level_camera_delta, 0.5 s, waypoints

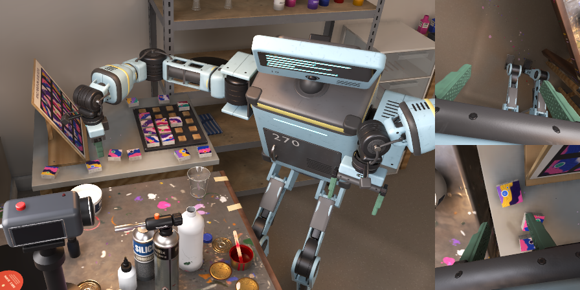R -360 926 1253, 2 99 11, -40 -9 91, 57. L 406 813 905, -1 100 1, -88 -2 47, 110. Base. Camera 1026, 3 58 81, 100 -5 0

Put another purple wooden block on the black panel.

R464483504497403499500 L500500500 B500500500
